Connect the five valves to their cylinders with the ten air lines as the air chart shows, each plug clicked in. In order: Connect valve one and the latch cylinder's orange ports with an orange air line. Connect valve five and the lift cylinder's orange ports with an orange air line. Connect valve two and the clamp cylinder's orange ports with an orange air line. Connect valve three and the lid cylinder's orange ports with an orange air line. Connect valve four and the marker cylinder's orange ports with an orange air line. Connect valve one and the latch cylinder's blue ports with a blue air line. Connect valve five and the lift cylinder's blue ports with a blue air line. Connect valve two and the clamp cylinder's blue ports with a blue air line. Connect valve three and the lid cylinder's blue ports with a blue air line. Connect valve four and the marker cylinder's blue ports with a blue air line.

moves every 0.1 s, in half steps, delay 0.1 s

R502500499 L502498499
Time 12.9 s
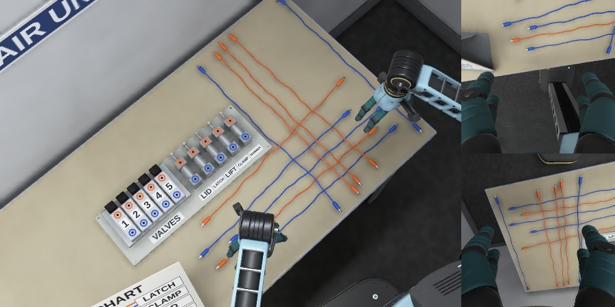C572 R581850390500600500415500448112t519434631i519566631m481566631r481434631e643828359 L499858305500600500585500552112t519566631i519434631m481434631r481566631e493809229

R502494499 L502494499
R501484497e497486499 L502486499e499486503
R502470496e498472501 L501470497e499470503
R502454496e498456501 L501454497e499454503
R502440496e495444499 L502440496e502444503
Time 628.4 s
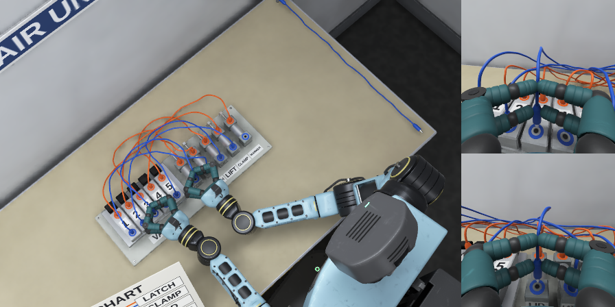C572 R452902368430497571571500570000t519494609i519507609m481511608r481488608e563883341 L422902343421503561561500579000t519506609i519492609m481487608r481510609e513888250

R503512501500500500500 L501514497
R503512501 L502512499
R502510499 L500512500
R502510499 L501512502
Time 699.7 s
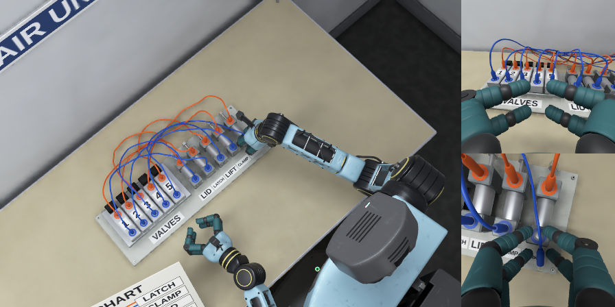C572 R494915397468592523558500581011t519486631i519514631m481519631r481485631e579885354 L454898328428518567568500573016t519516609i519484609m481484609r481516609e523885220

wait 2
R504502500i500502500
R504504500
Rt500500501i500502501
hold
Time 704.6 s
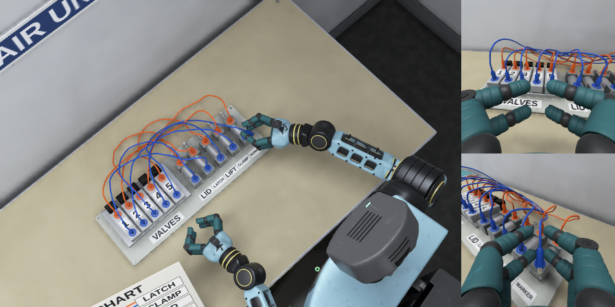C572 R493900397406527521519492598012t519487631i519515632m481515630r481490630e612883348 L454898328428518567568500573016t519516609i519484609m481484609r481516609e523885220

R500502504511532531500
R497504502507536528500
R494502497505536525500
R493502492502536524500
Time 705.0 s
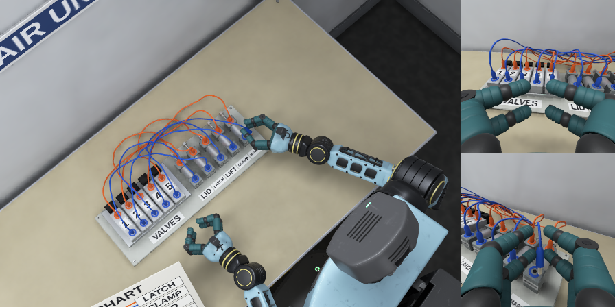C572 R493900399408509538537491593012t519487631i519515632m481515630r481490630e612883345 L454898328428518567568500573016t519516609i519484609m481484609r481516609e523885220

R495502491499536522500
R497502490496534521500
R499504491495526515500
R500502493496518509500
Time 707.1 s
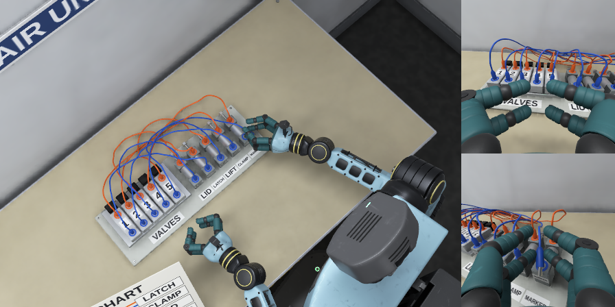C572 R495902399407517534537518591012t519487631i519515632m481515631r481490630e609885338 L454898328428518567568500573016t519516609i519484609m481484609r481516609e523885220

R508506498470486471500
R500508496475492464500
R493508495482496460500
R489508497488500456500
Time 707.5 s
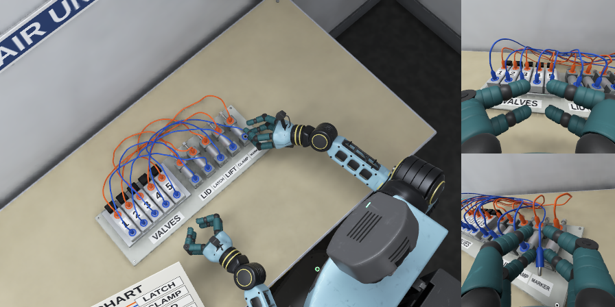C572 R495904398410537522533528590012t519487631i519515632m481515631r481490630e605886337 L454898328428518567568500573016t519516609i519484609m481484609r481516609e523885220

R490506499495504455500
R493504500496508454500
R495502499497512455500
R498502497500514456500
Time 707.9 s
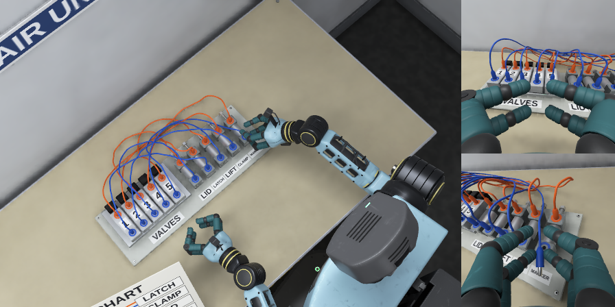C572 R494906398422559522541522588012t519487631i519515632m481515631r481490630e597888339 L454898328428518567568500573016t519516609i519484609m481484609r481516609e523885220

R499504494503516457500
R501510490507516459500
R503518485509514463500
R504520484509510472500
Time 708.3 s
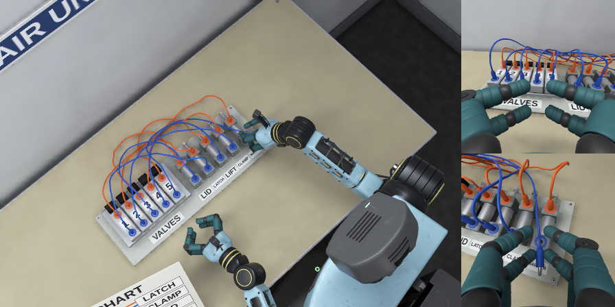C572 R494907397440575529553510584012t519487631i519515632m481515631r481490630e588888340 L454898328428518567568500573016t519516609i519484609m481484609r481516609e523885220

R504518486507506480500
R502518492505504488500
R502520496500504493500
R502522499500504496500
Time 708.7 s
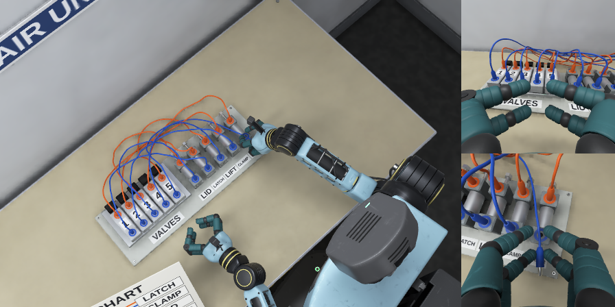C572 R495911395450580534557500582012t519487631i519515632m481515631r481490630e585888339 L454898328428518567568500573016t519516609i519484609m481484609r481516609e523885220

R500522500499506498500
R498518501
R498514501500504500500
R498510501
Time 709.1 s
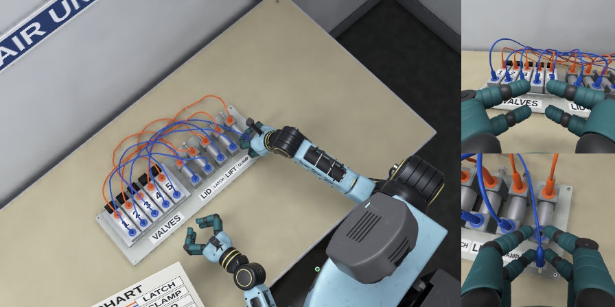C572 R494914396452581535559500581012t519487631i519515632m481515631r481490630e585888339 L454898328428518567568500573016t519516609i519484609m481484609r481516609e523885220

R500506500
R500504500
hold
hold
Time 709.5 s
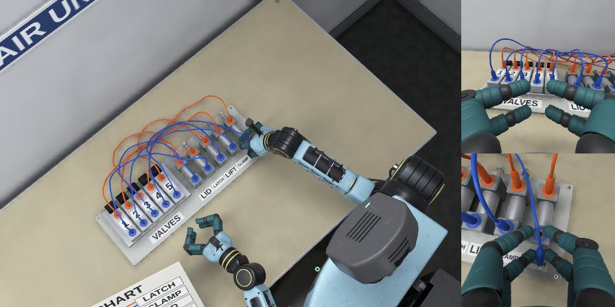C572 R494916396453581535560500580012t519487631i519515632m481515631r481490630e584888338 L454898328428518567568500573016t519516609i519484609m481484609r481516609e523885220

hold
hold
hold
hold
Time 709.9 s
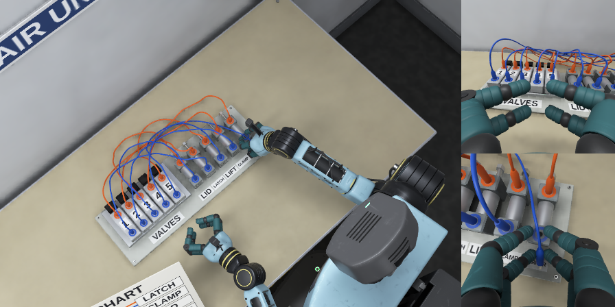C572 R494916396453581535559500580012t519487631i519515632m481515631r481490630e584888338 L454898328428518567568500573016t519516609i519484609m481484609r481516609e523885220

hold
hold
hold
hold
hold
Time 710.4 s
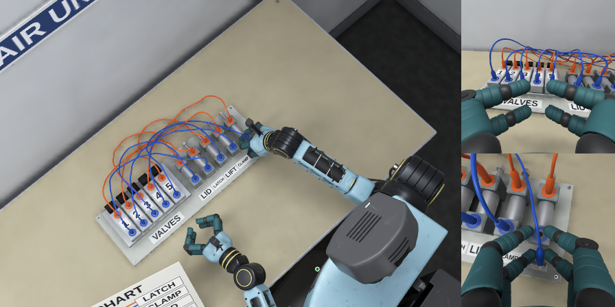C572 R494916396453581535559500580012t519487631i519515632m481515631r481490630e584888338 L454898328428518567568500573016t519516609i519484609m481484609r481516609e523885220

hold
hold
hold
hold
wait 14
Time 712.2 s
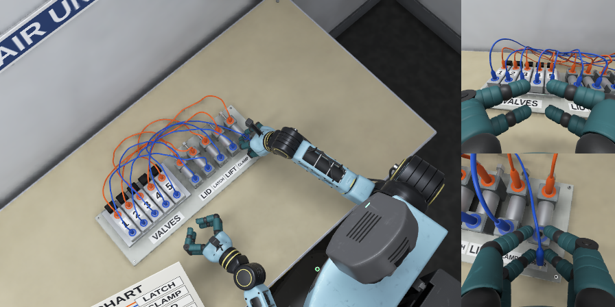C572 R494916396453581535559500580012t519487631i519515632m481515631r481490630e584888338 L454898328428518567568500573016t519516609i519484609m481484609r481516609e523885220

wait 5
Rt500509497i500494498
hold
Rt500509497i500494498
Rt500508497i500494497
hold
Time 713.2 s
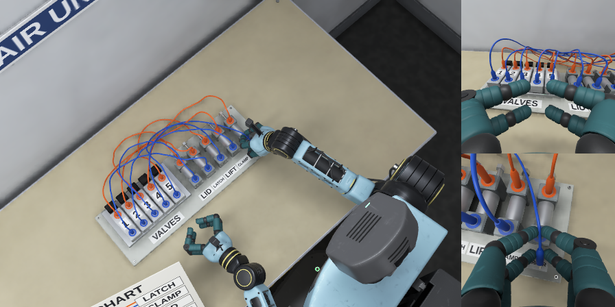C572 R494916396453581535559500580000t519494629i519511630m481515631r481490630e584888338 L454898328428518567568500573016t519516609i519484609m481484609r481516609e523885220

Rt500508497i500494498
hold
hold
hold
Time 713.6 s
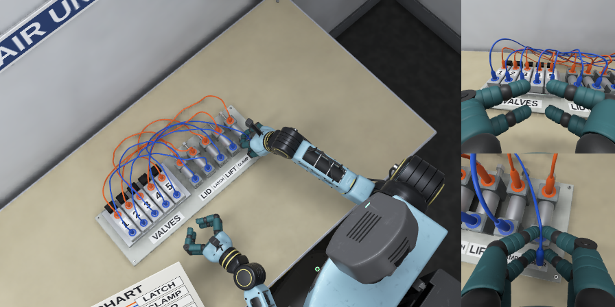C572 R494916396453581535559500580000t519496629i519511630m481515631r481490630e584888338 L454898328428518567568500573016t519516609i519484609m481484609r481516609e523885220

R503494498i500493497
R505488497
R507480496497494502500
R509474495491486505500
R508470498488476511500
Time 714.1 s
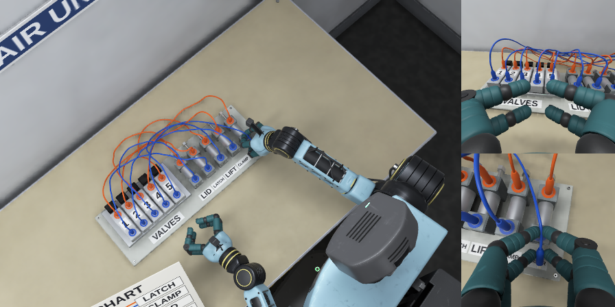C572 R494914396452581534559500581000t519496629i519511630m481515631r481490630e585888338 L454898328428518567568500573016t519516609i519484609m481484609r481516609e523885220

R507470500488468516500
R506468499494464522500
R506468499499464526500
R505468497505468529500
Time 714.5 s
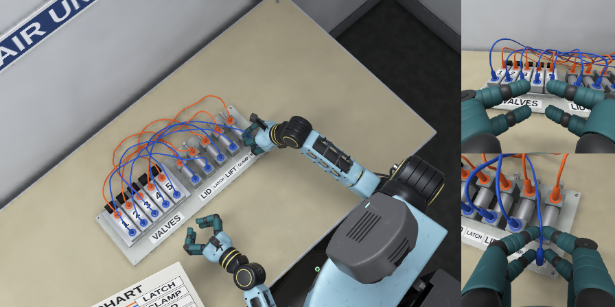C572 R495910395442579522545509589000t519496629i519512630m481515631r481490630e588888342 L454898328428518567568500573016t519516609i519484609m481484609r481516609e523885220

R505470497511470531500
R503474498517476534500
R502476499521480536500
R501480502524486537500
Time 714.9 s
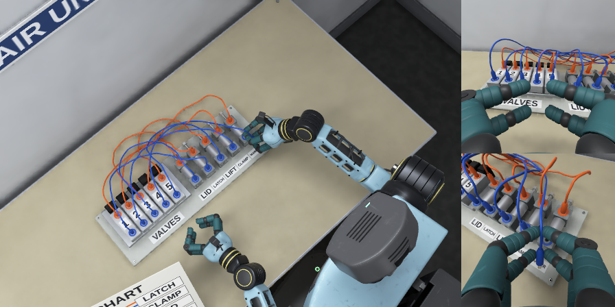C572 R495905395427567513527511596000t519496629i519512630m481515631r481490630e595887343 L454898328428518567568500573016t519516609i519484609m481484609r481516609e523885220

R499484503524492537500e548492486
R499488503525498539500e543492482
R499490503525502539500e538494478
R498492501524508537500e530496471
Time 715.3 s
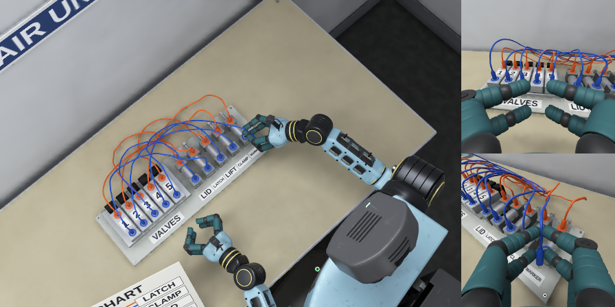C572 R495902395415551515520504598000t519496629i519512630m481515631r481490630e602886341 L454898328428518567568500573016t519516609i519484609m481484609r481516609e523884220

R498494501523514535500e523496471
R497496502523522533500
R496498500522526531500
R496502500520532527500
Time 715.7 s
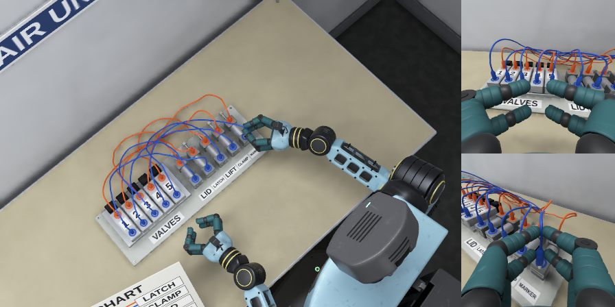C572 R494900396407527527526494596000t519496629i519512630m481515631r481490630e606886336 L454898328428518567568500573016t519516609i519484609m481484609r481516609e523884220

R495502499518536524500
R495504499513538523500
R494504497509540520500
R494504497504538519500
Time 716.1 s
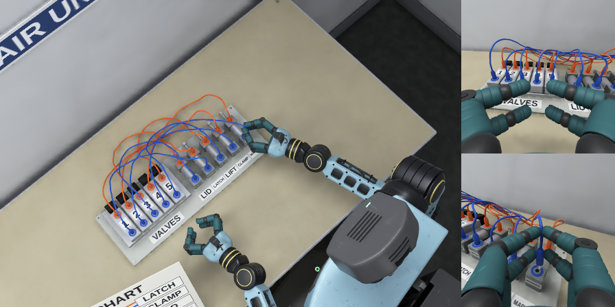C572 R493900397412510546545489589000t519497629i519512630m481515631r481491630e605886330 L454898328428518567568500573016t519516609i519484609m481484609r481516609e523884220

R496506498497536515500
R497506499494528510500
R497504499494520506500
hold
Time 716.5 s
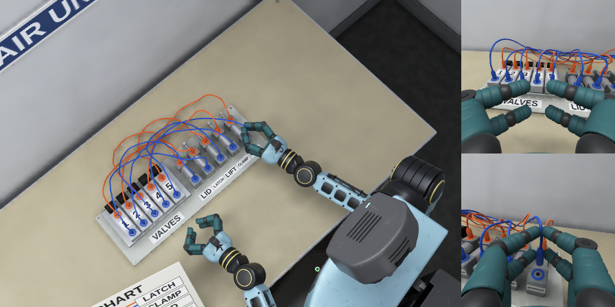C572 R492901397422502563562494578000t519497629i519512630m481515631r481491630e598886321 L454898328428518567568500573016t519516609i519484609m481484609r481516609e523884220

hold
hold
hold
R503504501501502502500
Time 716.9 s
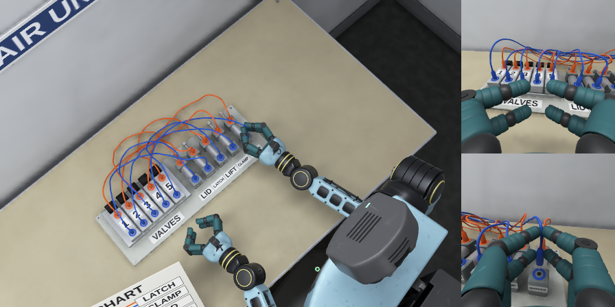C572 R492901397425503566566496575000t519497629i519512630m481515631r481491630e595886318 L454898328428518567568500573016t519516609i519484609m481484609r481516609e523884220

R503510501
R503514501
R502514499
R502512499
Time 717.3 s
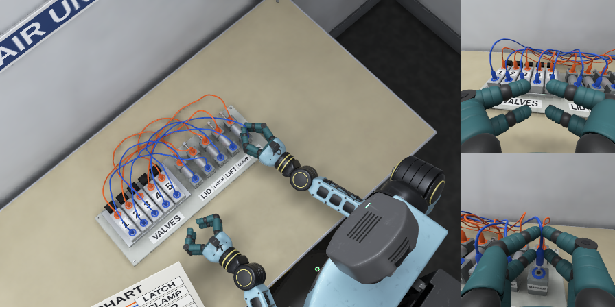C572 R492902398426502567567496574000t519497629i519511630m481515631r481491630e595886319 L454898328428518567568500573016t519516609i519484609m481484609r481516609e523884220

R502510499
R502510499
R500508500
R500508500
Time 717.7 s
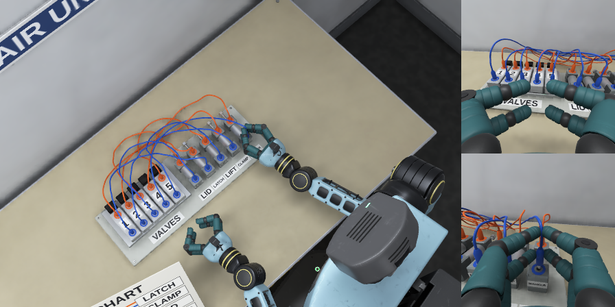C572 R492905398426502567567496574000t519497629i519511630m481515631r481491630e596887321 L454898328428518567568500573016t519516609i519484609m481484609r481516609e523884220

R500508500
R502508499
R502508499
hold
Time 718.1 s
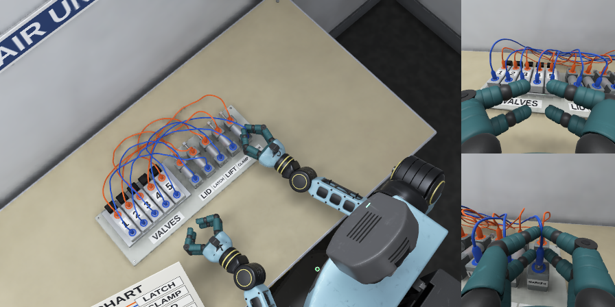C572 R492906398426502567567496574000t519497629i519511630m481515631r481491630e596887322 L454898328428518567568500573016t519516609i519484609m481484609r481516609e523884220

hold
hold
Ri500485493
R501500497
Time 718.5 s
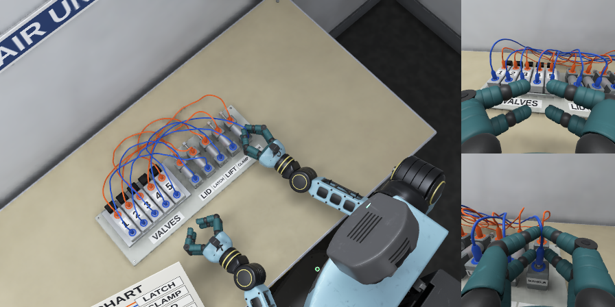C572 R492906398426501567567496574000t519497629i519511630m481515631r481491630e596887323 L454898328428518567568500573016t519516609i519484609m481484609r481516609e523884220

hold
hold
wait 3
R499500498
hold
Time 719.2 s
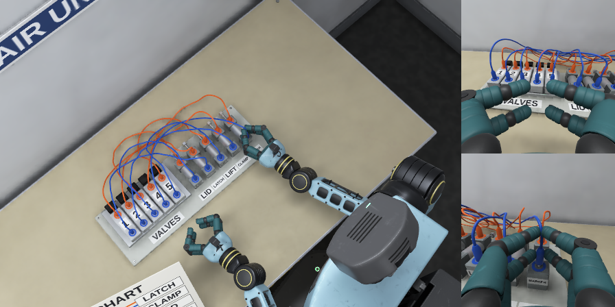C572 R492906398426502567567496574000t519497629i519510630m481515631r481491630e596887323 L454898328428518567568500573016t519516609i519484609m481484609r481516609e523884220

hold
hold
Rm500491500r500510496
Rm500485494r500515493
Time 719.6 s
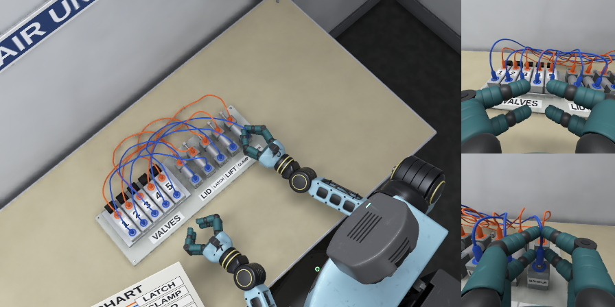C572 R492906398426502567567496574000t519497629i519510630m481515631r481491630e596887322 L454898328428518567568500573016t519516609i519484609m481484609r481516609e523884220

R502500499m500484493
hold
hold
hold
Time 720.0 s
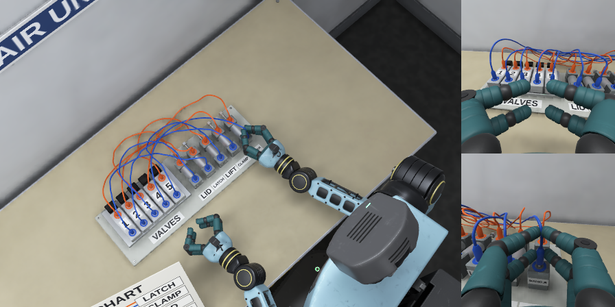C572 R492906398426502567567496574000t519497629i519510630m481514631r481492629e596887322 L454898328428518567568500573016t519516609i519484609m481484609r481516609e523884220

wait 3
R499502498
R499504498
R499508498
R499510498
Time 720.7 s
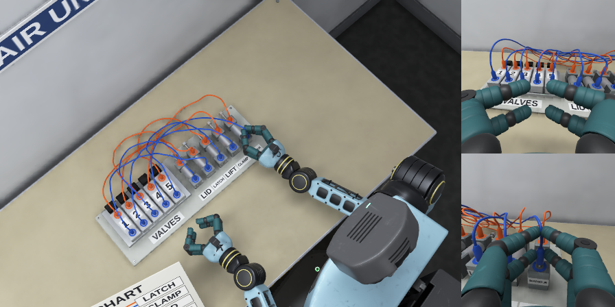C572 R492906398426502567567496574000t519497629i519510630m481514631r481492629e596887323 L454898328428518567568500573016t519516609i519484609m481484609r481516609e523884220

R499514498
R499514498
R500516500
R500516500
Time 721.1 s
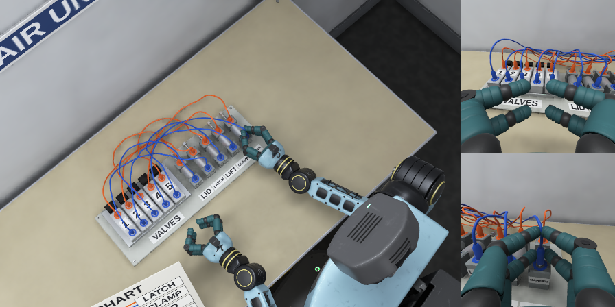C572 R491907397426501567567496574000t519497629i519510630m481515631r481492629e596887324 L454898327428518567568500573016t519516609i519484609m481484609r481516609e523884220

hold
hold
hold
hold
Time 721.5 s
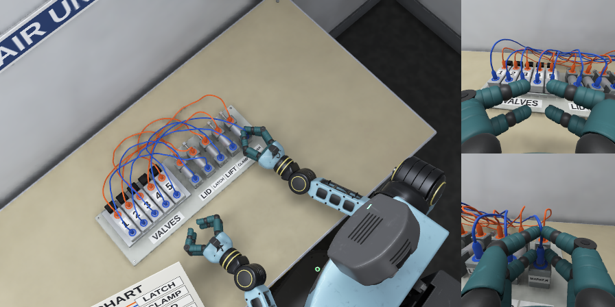C572 R491908397426501567567496574000t519497629i519510630m481514631r481492629e596887325 L454898327428518567568500573016t519516609i519484609m481484609r481516609e523884220

R499512503
R499514503
R499518503
R499516503
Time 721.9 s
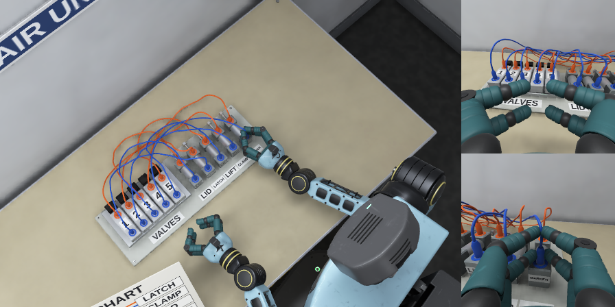C572 R491909398426501567567496574000t519497629i519510630m481514631r481492629e596887325 L454898327428518567568500573016t519516609i519484609m481484609r481516609e523884220

R500518500
hold
hold
R500512500
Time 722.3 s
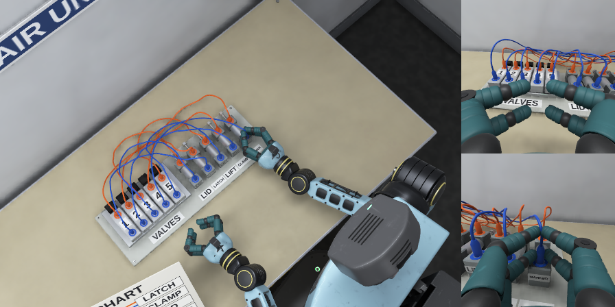C572 R491909398426500567567496574000t519497629i519510630m481514631r481492629e596887326 L455898327428518567568500573016t519516609i519484609m481484609r481516609e523884220

R501506502
hold
hold
hold
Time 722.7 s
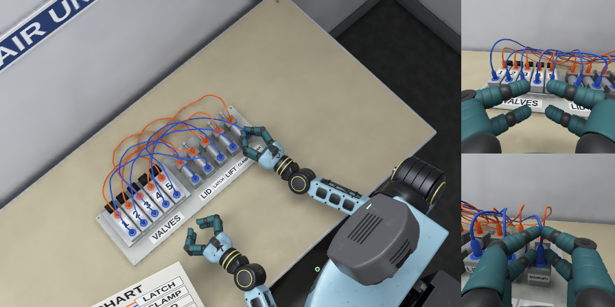C572 R491909398426501567567496574000t519497629i519510630m481514631r481492629e596887326 L454898327428518567568500573016t519516609i519484609m481484609r481516609e523884220

R500502500
R503500501
R503496501
R503496501
hold
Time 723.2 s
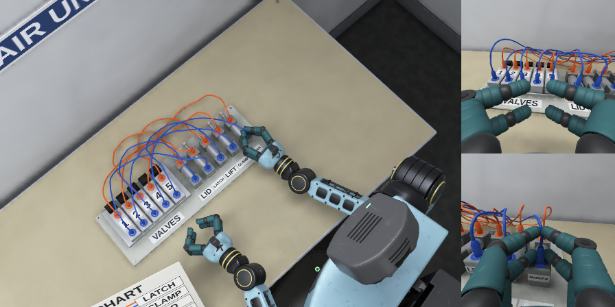C572 R491909398426502567567496574000t519497629i519510630m481514631r481492629e596887325 L454898328428518567568500573016t519516609i519484609m481484609r481516609e523884220

R502496499
R502496499500500500500
hold
hold
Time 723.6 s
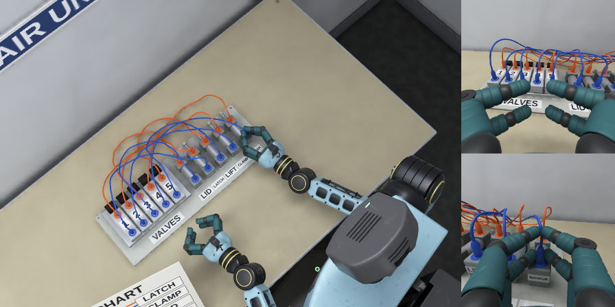C572 R491909398425502567567496575000t519497629i519510630m481514631r481492629e596887324 L454898328428518567568500573016t519516609i519484609m481484609r481516609e523884220

hold
Rt499485503i500511502m500509500r500493499
Rm500508499
Rt500487502
Rm500507500r500491500
